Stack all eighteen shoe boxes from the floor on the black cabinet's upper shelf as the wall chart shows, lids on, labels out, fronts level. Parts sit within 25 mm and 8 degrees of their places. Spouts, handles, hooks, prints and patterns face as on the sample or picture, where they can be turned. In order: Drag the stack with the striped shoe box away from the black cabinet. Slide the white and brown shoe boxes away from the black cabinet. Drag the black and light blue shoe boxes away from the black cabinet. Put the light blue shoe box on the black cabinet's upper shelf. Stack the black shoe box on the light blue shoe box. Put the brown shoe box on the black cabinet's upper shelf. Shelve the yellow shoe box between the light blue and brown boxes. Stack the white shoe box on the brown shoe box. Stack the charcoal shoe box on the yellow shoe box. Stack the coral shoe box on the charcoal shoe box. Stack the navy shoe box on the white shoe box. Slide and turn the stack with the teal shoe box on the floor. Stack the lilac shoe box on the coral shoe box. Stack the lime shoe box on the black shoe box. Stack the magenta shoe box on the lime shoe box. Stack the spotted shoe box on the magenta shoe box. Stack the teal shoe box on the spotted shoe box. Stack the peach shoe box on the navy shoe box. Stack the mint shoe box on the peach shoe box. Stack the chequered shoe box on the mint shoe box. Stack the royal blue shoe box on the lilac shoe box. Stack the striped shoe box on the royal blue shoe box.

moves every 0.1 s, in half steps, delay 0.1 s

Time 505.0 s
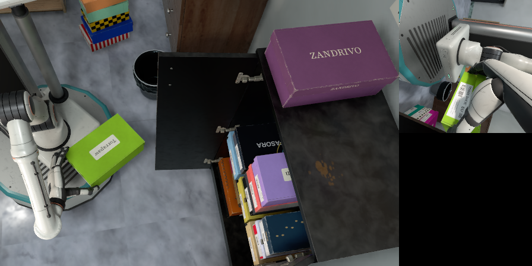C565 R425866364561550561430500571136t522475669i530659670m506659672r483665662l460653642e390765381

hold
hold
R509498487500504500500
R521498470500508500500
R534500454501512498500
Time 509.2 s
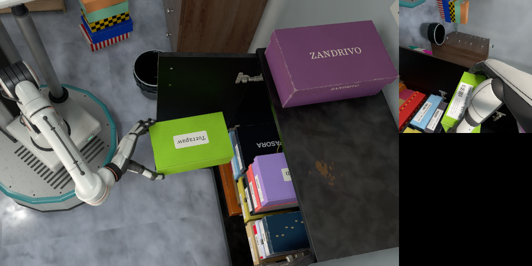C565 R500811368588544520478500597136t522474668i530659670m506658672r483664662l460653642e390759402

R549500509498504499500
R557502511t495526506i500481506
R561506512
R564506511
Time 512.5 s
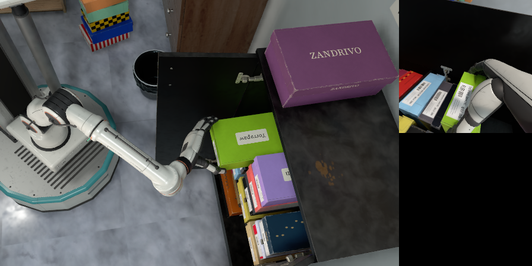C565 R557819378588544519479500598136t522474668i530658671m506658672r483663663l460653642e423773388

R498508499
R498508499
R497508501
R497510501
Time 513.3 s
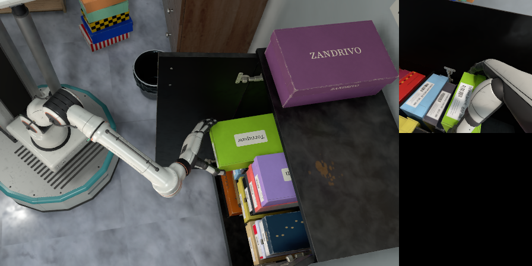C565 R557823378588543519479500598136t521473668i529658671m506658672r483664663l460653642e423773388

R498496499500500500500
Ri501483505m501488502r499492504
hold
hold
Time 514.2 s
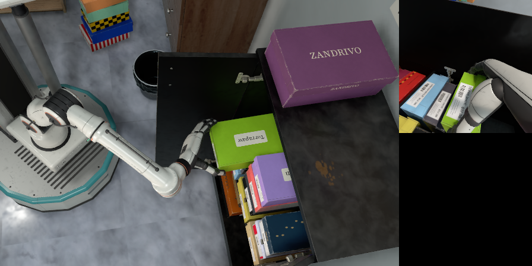C565 R557823378588543518479501598136t523473668i529658670m505658673r483664663l460653642e423773388

Rt496499499i500501499m500501499r500502499l500502499
R498498499502500501500t499499499i500501499m500501498r500502498l500503498
Rt503499499i500501498m500502498r500502498l500503498
Rt503496497i500504496m500506495r500504496l500505496
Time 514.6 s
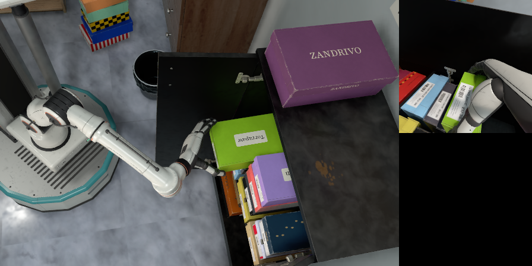C565 R557823378588544518479500598136t521470667i529662669m505661671r483667661l460655640e423773388

Rt498489493i500511490m501508492r500510491l500510492
Rt496489491i501512490m501513490r500509492l499514487
Rt499495496i501508494m500509493l499510491
Rt501499499r499501500l499505495
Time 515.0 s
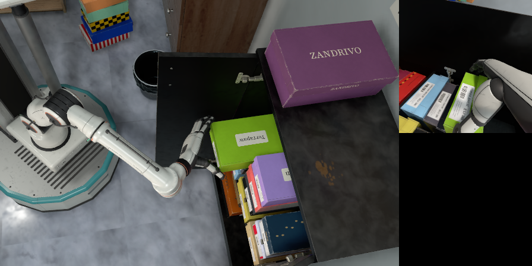C565 R557823378588544519479500598136t520458658i530673659m506672661r483676652l459668629e423773388

R494498499r499498502
R487498498r500498502
R478498496r500499501
R470498494
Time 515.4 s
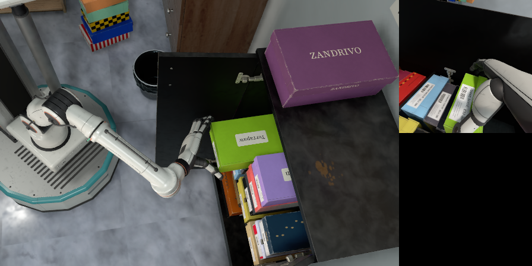C565 R555824378588544519479500598136t521458659i530674658m505675659r482675654l459670627e422773388

R462496492
R457498492t500501501i500498502m500498502r500498502l501497503
R461498494t500509505i500493507m500493507r500493507l501492508
R469498496499498502500t500513508i500488510m500488510r500488510l501487511
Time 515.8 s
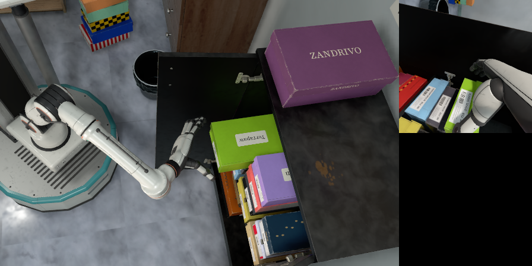C565 R547823376588543518480500598136t521459660i530673659m505673660r482674655l460668630e417769390

R478498496499496502500i500487510m500488510r500488510l500487510
R487498496i500487509m500487509r500487509l500488509
R490498497502496501500t500502501i500488508m500488508r500488508l499491506
R490496497502496501500t500502502i500487507m500487506r500487506l500490505
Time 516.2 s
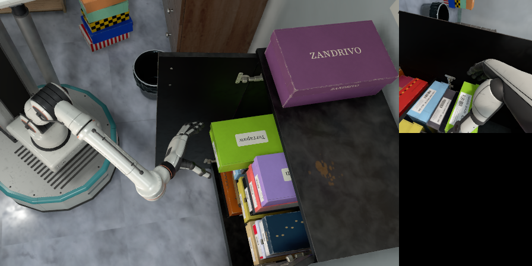C565 R543824375588544520478500597136t521472668i530657672m506657674r482658668l460649645e415768390

R490498497499496502500t500505503i500485504m500487503r500487503l500491505
R493498496499496502500t500510506i500486502m500488501r500488501l500496502
R492498498500496500500t500512506i500494500m500495500r500495500
R492498498500496500500t500513505i500497500m500495500r500495500l500498501
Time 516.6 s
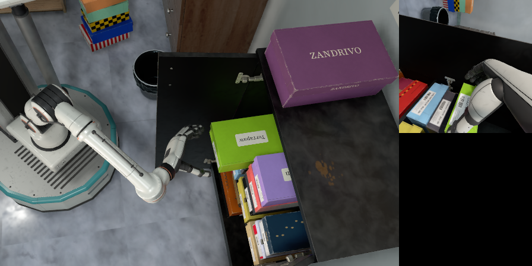C565 R541823375586545523475500597136t521479673i530639678m506641678r482642673l460639650e415769389

Rt500514502i500498500m500496500r500496500
R498496499t500510501
R503496499t500504500
R504496500t500501500i500499500m500499500
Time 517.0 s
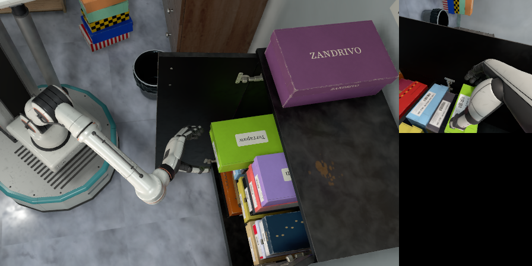C565 R540823374586545524473500596120t521495677i530636678m506637678r482638673l460638651e415769388

R505496503t500501500i500501500
R505494503i500501500
R508494502
R510496503
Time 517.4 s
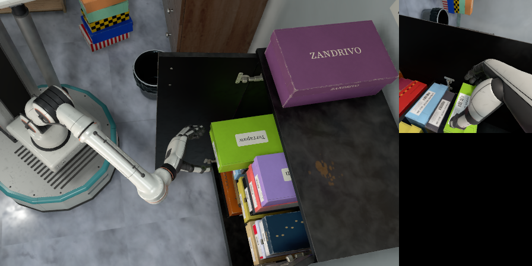C565 R542823375586545524473500596119t521496677i530637678m506637678r482638673l460638651e416770388

R512496504
R514498503
R518498504
R521498506
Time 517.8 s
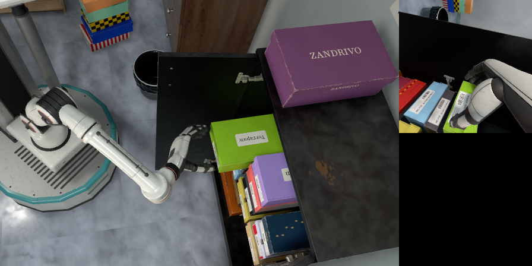C565 R545823375586545524473500596119t521496677i530637678m506637678r482638673l460638651e418771388

R525496508
R530498511
R536498513
R541498516
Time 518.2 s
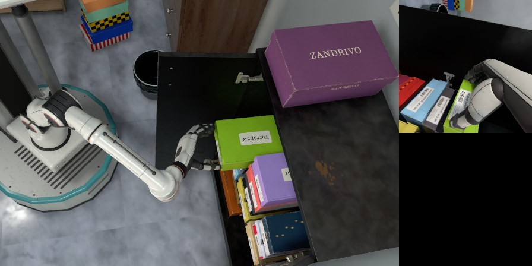C565 R552822377586545524473500596119t521496677i530637678m506637678r482638673l460638651e422773387

R546498516
R549496518
R547496519
R545498518501500498500
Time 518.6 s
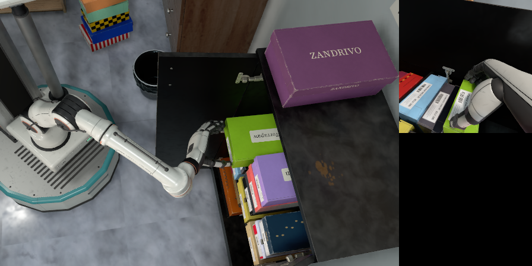C565 R562822381586545524473500596119t521496677i530637678m506637678r482638673l460638651e429778386

R539498515
R536498513
R526496511
R519498507
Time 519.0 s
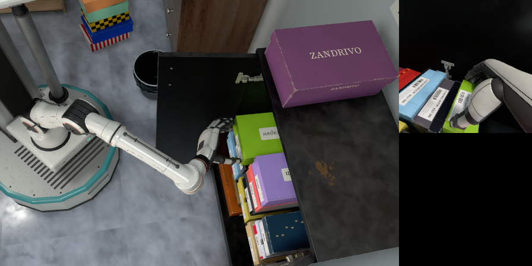C565 R571822384586545525473500596119t521496677i530637678m506637678r482638673l460638651e436783385

R512498504
R508498502
R504496502
hold
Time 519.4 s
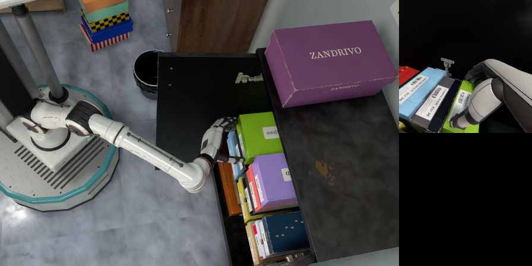C565 R574823385586545524473500596119t521496677i530637678m506637678r482638673l460638651e438786385

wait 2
R496498500
R484498496
R470496494
R455496491
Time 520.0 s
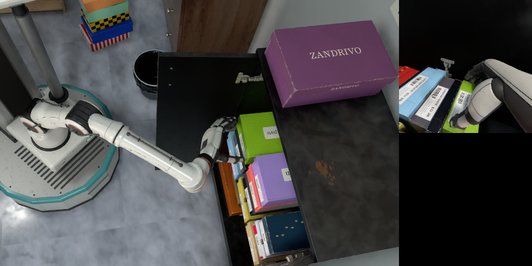C565 R573823385586545524473500596119t521496677i530637678m506637678r482638673l460638651e437785385

R447498489
R451498491
R462498495
R479498498
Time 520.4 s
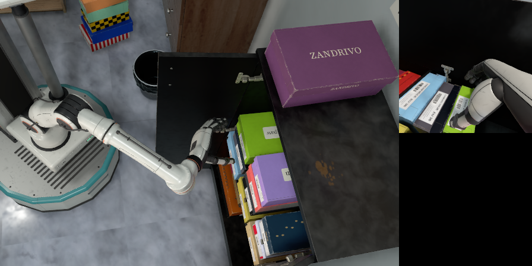C565 R563822383586544524473500596119t521496677i530637678m506637678r482638673l460638651e429778387

hold
hold
hold
R498498499
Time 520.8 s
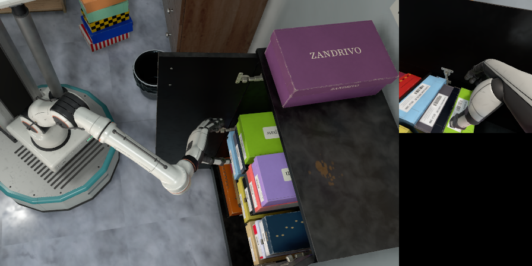C565 R560822383586545524473500596119t521496677i530637678m506637678r482638673l460638651e428776387

hold
R489496495t500494500i500505500m500506500r500506500l500505498
R476494486t500489499i500510499m500512500r500510500l500509495
R455490473t500485496i500514496m500516497r500515498l500512493
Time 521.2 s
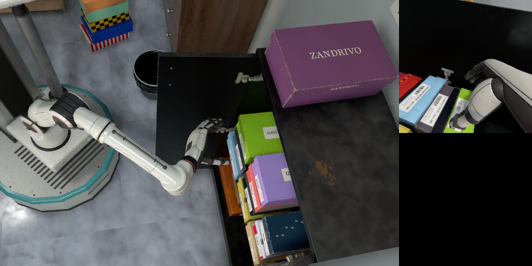C565 R559822382586545524473500596127t521492677i530641678m506640678r482641673l460640650e427776387

R436486463t500485493i500516493m500516494r500516494l501510494
R419484460499502502500t500484491i500515491m500514491r500511494l500515490
R410484457t499482490i500514491m500516489r500511492l499517487
R400486459t497483489i500513489m500512490r500513489l497519484
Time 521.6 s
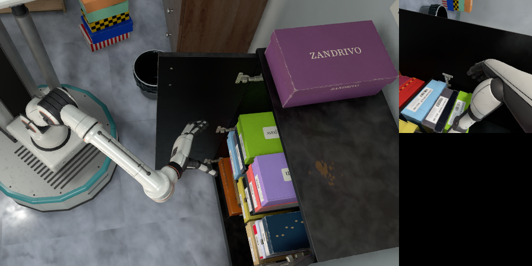C565 R544820374586545523474500597136t522471668i530660669m506660670r482659667l462653642e419771387

R398488463499502502500t499489492i500512490m500512491
R396488466t501495496r500510492
R395490473r500506496l498507493
R393492478501502503500l499505495
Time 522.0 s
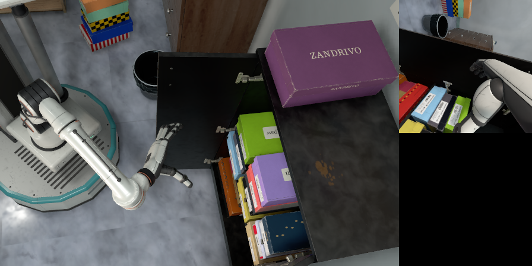C565 R522817366587545522475500597136t521458659i530674658m506675660r482673655l460665632e406765391

R394494485l499505495
R393500491498502504500
R392506498498504504500
R394512506498506504500
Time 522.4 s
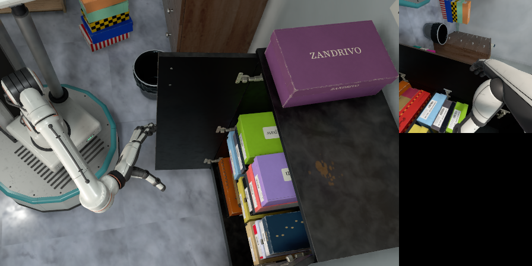C565 R499817363587545520478500598136t521458659i530674658m506675659r482675654l459670627e394760398

R399524515500506504500
R411540523500506504500
R429556527501508503500
R447570530501510503500
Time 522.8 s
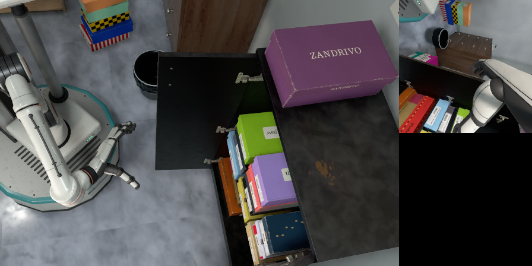C565 R479823367588546515484500599136t521458659i530674658m506675659r482675654l459670627e383758409

R471576528500510504500
R487570522500510504500
R496556516500508504500
R500534509
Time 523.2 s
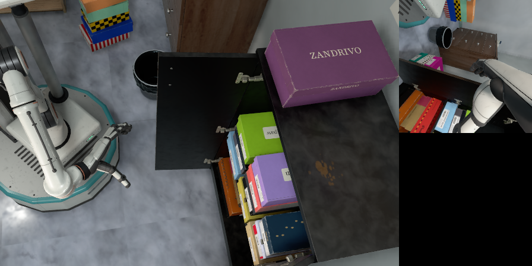C565 R473839372588547507492500600136t521458659i530674658m506675659r482675654l459670627e380758415

R501514503
hold
R500498500499500502500
hold
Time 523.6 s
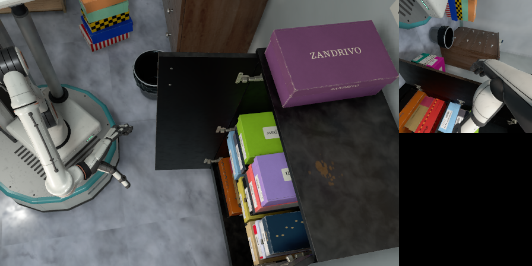C565 R473842372588548507493500600136t521458659i530674658m506675659r482675654l459670627e380758415

hold
hold
hold
R500500500
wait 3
B498501504
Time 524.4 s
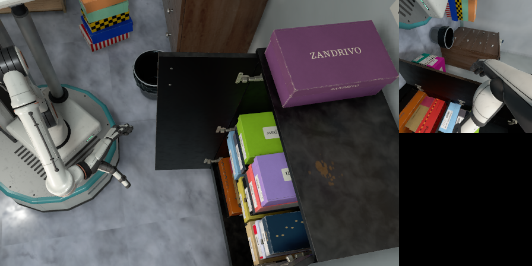C565 R474842372587548506493500600136t521458659i530674658m506675659r482675654l459670627e380758415

B491503516
B480506533
R499498502 B470508548
B464510559
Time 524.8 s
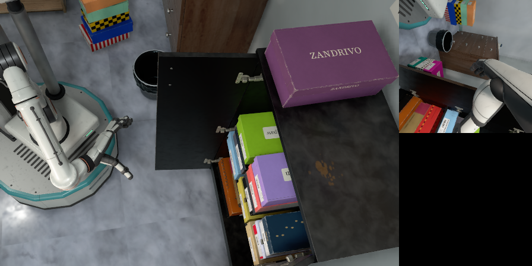C565 R474842384587548513486500599136t521458659i530674658m506675659r482675654l459670627e378758419

B461511565
B462510564
B465509560
B470508552
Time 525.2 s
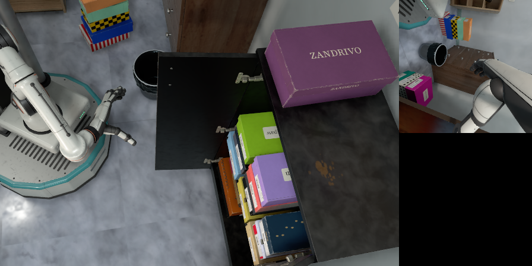C565 R469842418583548529467500595136t521458659i530674658m506675659r482675654l459670627e368758434

B478507538
B488504521
hold
hold
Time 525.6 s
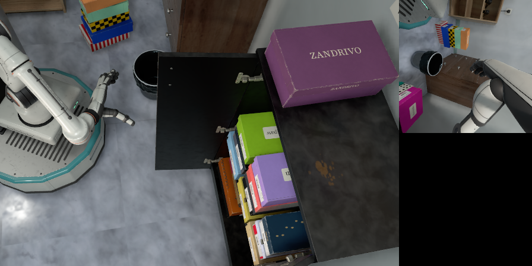C565 R464842435580548536459501591136t521458659i530674658m506675659r482675654l459670627e361758443

hold
hold
hold
R506514503500502500500
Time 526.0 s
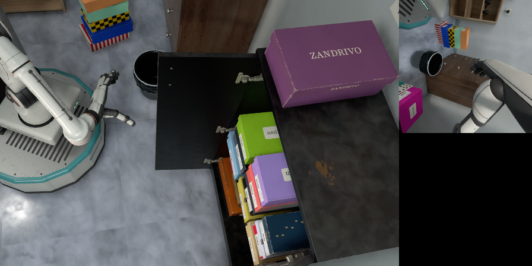C565 R464842434580548536459500591136t521458659i530674658m506675659r482675654l459670627e361758442

R514534509500504500500
R522554515500508500500
R526568519500510500500
R533580524500510500500
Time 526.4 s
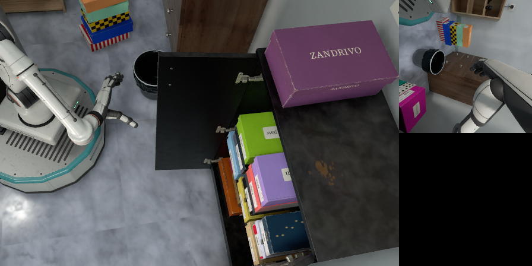C565 R468851437581548533462500593136t521458659i530674658m506675659r482675654l459670627e364758440

R539588524500510500500
R543592525501512501500
R542590527501512501500
R543588528500510500500
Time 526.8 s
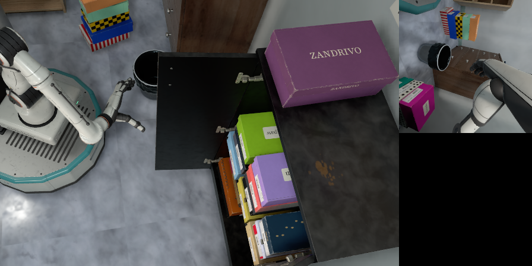C565 R477870442584548527470499595136t521458659i530674658m506675659r482675654l459670627e375759433

R544588530499510501500
R546588531499510501500
R544588532500510500500
R544588532501510501500
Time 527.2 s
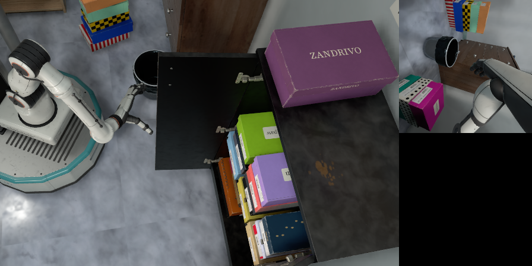C565 R487890448585549520477500597136t521458659i530674658m506675659r482675654l459670627e392765427

R544588535501510501500
R543586537500508500500
R541588538500508500500
R540588539500510500500
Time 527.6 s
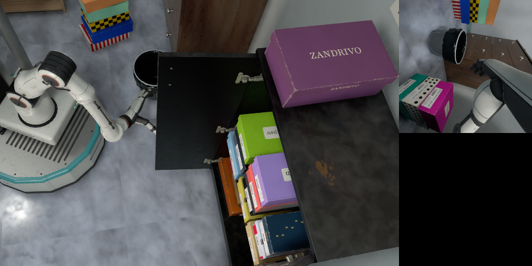C565 R497909455586550514484500599136t521458659i530674658m506675659r482675654l459670627e412775425

R538588541500510500500
R536584538501508499500
R536578532501506499500
R540568525500504500500
